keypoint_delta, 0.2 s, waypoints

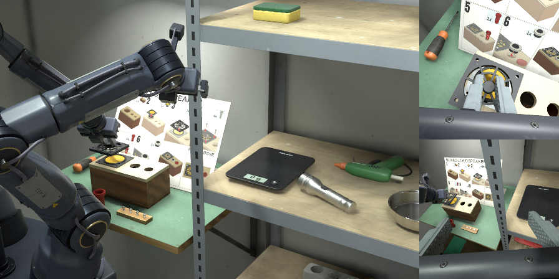R -78 395 1216, 7 50 87, 99 9 -13, 110. L -319 703 1665, 14 75 65, 98 0 -22, 16. Base. Camera 876, -1 39 92, 100 2 0

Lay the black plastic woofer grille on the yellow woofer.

R500500500500500500500500500 L508525512492499503510499499 B500500500
